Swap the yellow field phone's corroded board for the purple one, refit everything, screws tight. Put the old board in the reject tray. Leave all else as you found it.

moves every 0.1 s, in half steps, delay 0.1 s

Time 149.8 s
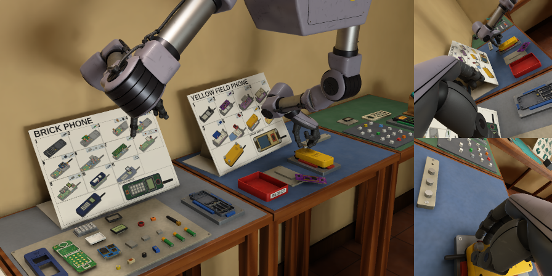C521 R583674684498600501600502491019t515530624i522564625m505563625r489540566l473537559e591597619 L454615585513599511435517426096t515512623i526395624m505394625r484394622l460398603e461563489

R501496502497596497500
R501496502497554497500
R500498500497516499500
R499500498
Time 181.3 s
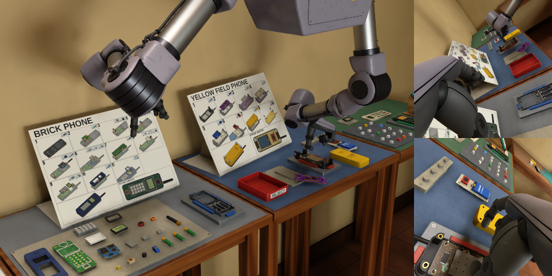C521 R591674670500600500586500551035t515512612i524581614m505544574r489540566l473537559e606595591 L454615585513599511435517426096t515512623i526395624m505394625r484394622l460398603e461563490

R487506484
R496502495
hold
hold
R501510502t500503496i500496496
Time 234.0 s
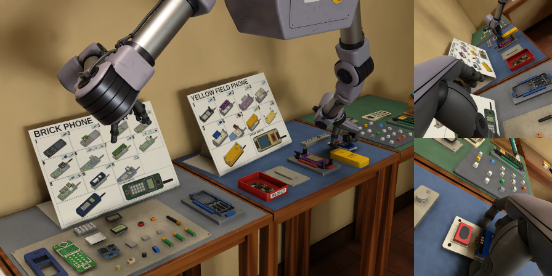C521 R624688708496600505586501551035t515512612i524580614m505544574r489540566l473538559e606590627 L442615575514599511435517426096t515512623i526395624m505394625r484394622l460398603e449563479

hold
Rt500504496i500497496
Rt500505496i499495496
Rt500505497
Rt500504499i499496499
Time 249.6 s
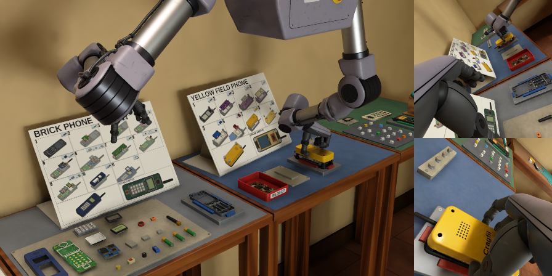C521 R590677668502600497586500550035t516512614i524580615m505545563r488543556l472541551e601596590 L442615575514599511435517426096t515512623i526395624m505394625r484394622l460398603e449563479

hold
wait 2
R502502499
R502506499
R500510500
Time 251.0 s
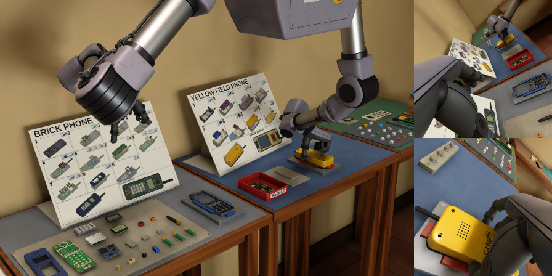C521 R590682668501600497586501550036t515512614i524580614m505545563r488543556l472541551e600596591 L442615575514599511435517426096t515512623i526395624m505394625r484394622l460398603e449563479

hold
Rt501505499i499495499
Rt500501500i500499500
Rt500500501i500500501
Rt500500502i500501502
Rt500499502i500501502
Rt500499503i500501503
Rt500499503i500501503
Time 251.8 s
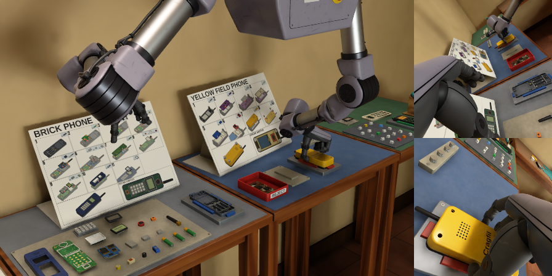C521 R590682668501600497586501550039t515510617i524583618m505545563r488543556l472541551e600596591 L442615575514599511435517426096t515512623i526395624m505394625r484394622l460398603e449563479

hold
R500494500t500499501i500501501m500499504r500499504l500498503
R500476500i500501500m500498507r500499505l501498505
R500462500m500498507r500498506l501497505
R502458499i500501500m500500506r500499505l500499505
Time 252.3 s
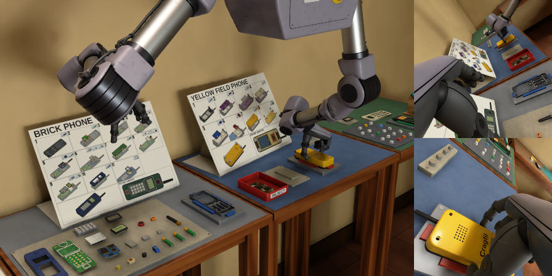C521 R590677668501600497586501550040t515509618i524584619m505543569r488541561l473538555e601596590 L442615575514598511435517426096t515512623i526395624m505394625r484394622l460398603e449563479

R500466500m500500505r500499505l500499504
R500482500l500500503
hold
Rr500500501
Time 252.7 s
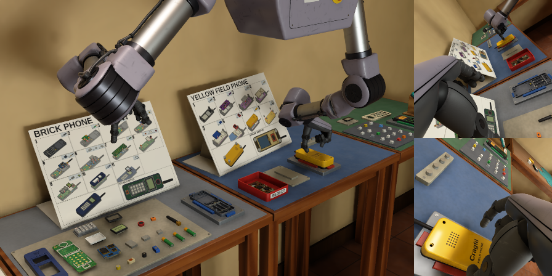C521 R590672668501600497586501550040t515509618i524584619m505543574r489540565l473537559e603595589 L442615575514598511435517426096t515512623i526395624m505394625r484394622l460398603e449563479

hold
R499500509500496500500t500502497i500498497
R502500530500484500500t501505492i500495492
R504500555501470502500t500508491i499492491
R507500577501456502500t500510493i499490494
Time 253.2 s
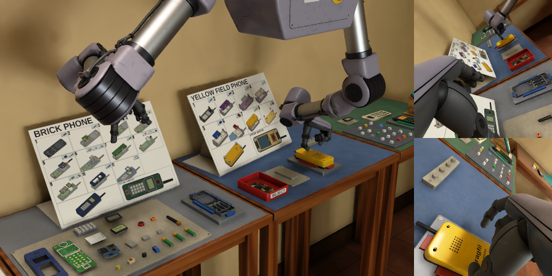C521 R590672674501600497580501560032t516514612i524578612m505543574r489540566l473537559e605595592 L442615575514599511435517426096t515512623i526395624m505394625r484394622l460398603e449563479

R506500591501448502500t500510497i499490498
R507498597503446501500t500508499i499490499
R507498597503446501500i499495500
R507500599502444504500t500502500i500495500
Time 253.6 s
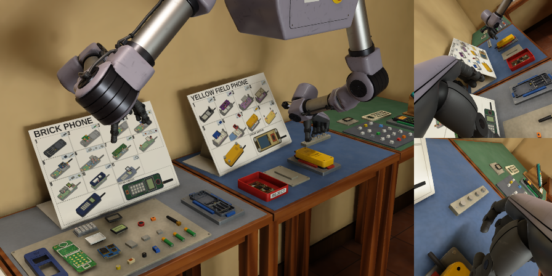C521 R591673692501600498554501584017t515523609i523568610m505543574r489540566l473538559e609594601 L442615575514598511435517426096t515512623i526395624m505394625r484394622l460398603e449563479

R507502597502446504500
R508510590503448501500t500501500
R505522578503456501500t500502500
R504534544503474501500t500503500
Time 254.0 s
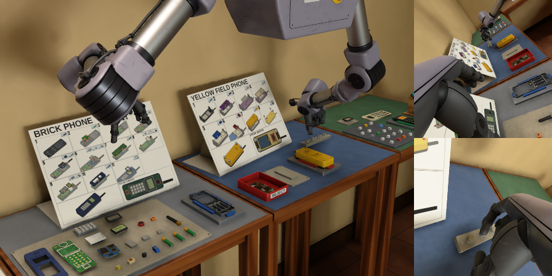C521 R593675714500600499514501599013t516526609i522564610m505543574r489540566l473538559e610591620 L442615575514598511435517426096t515512623i526395624m505394625r484394622l460398603e449563479

R501536513t500500499i500498499
R498526496i500500499
Rt500499500
Rt500503499i500498499r500500499
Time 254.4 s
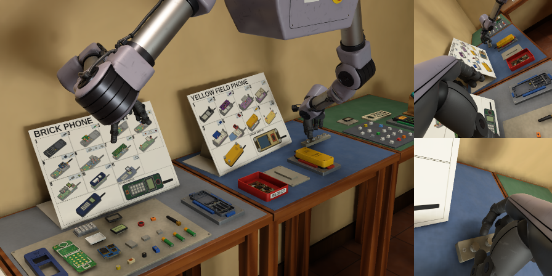C521 R593680716500600500510500599012t515526608i522564609m505543574r489540566l473538559e606591623 L442615575514599511435517426096t515512623i526395624m505394625r484394622l460398603e449563479

Rt501506499i500495499m500500497r500500497l500500498
Rt501507498i500494498
Rt500500501i500503501m500500501r500500501l500500501
R500510500
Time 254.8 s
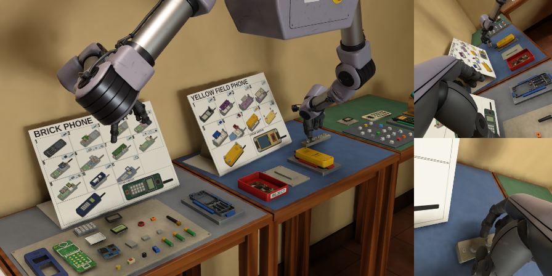C521 R593680716500600500511500599004t516532607i522559607m505543571r489540563l473538557e607591623 L442615575514599511435517426096t515512623i526395624m505394625r484394622l460398603e449563479

R500526500
R500530500
R500524500
R500512500
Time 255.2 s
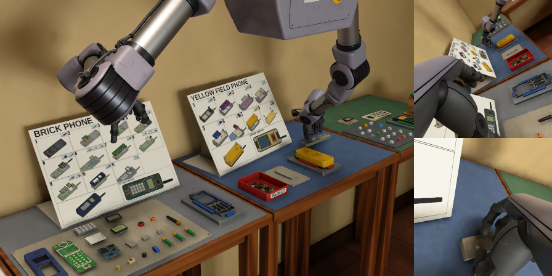C521 R593686716500600500511500599010t516529608i522564609m505543574r489540566l473538560e602592626 L442615575514599511435517426096t515512623i526395624m505394625r484394622l460398603e449563479

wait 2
Rt500501500
Rt500505500i500496500
hold
Ri500495500
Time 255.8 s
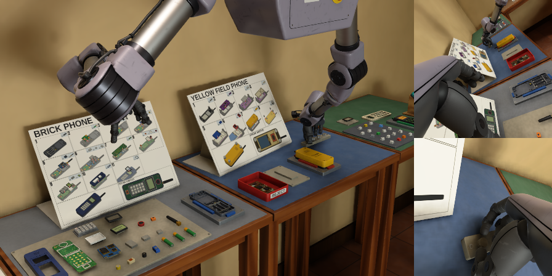C521 R593686716500600500511500599008t516530608i522564609m505543574r489540566l473538560e601592626 L442615575514599511435517426096t515512623i526395624m505394625r484394622l460398603e449563479

Rt500502500i500495500
Ri500495500
Rt500499499i500499499
Rt501504497i500496497m500500498r500500498l500500498
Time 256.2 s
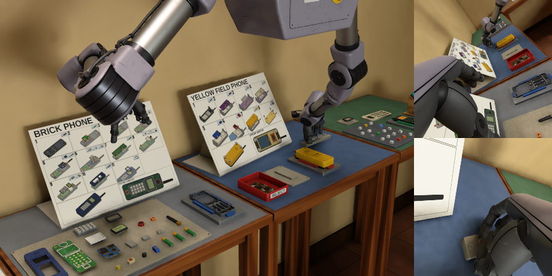C521 R593686716500600500511500599003t516533609i522558610m505543574r489540566l473538560e602592626 L442615575514599511435517426096t515512623i526395624m505394625r484394622l460398603e449563479

Rt501510494i499492494m500500497r500500497
Rt501512494i499490494m500500497l500500497
Rm500500497r500500497
Rt502512496i499488494m500500497r500500497l500500498
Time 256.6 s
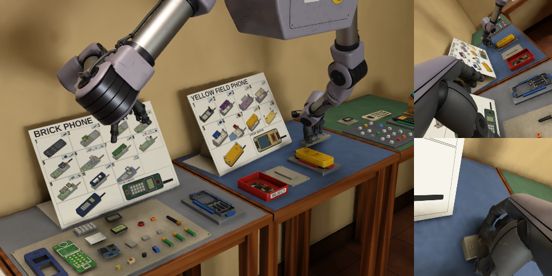C521 R593686716500600500511500599001t515534607i522558609m505543571r489540563l473538558e602592626 L442615575514599511435517426096t515512623i526395624m505394625r484394622l460398603e449563479

Rm500500497l500500498
R502494499m500500497r500500497l500500498
R502486499
R502468499i499487492m500500497r500501497l500501498
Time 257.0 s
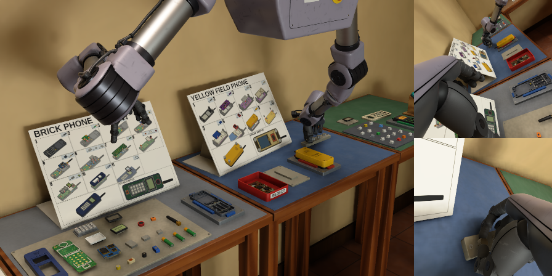C521 R593685716500600500511500599001t515535608i522558610m505543568r489540560l473538555e602592626 L442615575514599511435517426096t515512623i526395624m505394625r484394622l460398603e449563479

R500448500
R503442477m500500497r500501498l500501498
R508448449
R514468420
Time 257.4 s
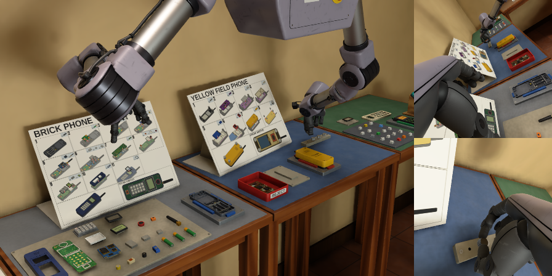C521 R594674713500600500511500599001t514535608i522558610m505543564r488541557l473539553e615590616 L442615575514598511435517426096t515512623i526395624m505394625r484394622l460398603e449563479

R516488406m500501499r500502499l500501499
R516500400
R518502399
R518502399
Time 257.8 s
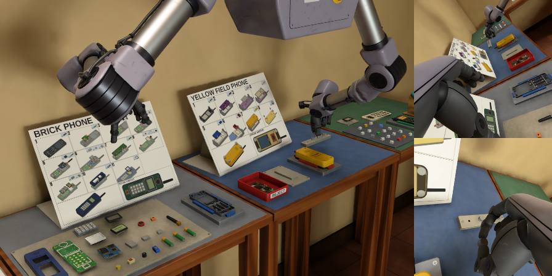C521 R597671693500600500511500599001t514535608i522558610m505544563r488543556l472540552e627587599 L442615575514598511435517426096t515512623i526395624m505394625r484394622l460398603e449563479

R519502401
R517502402
R516502404
R514504420
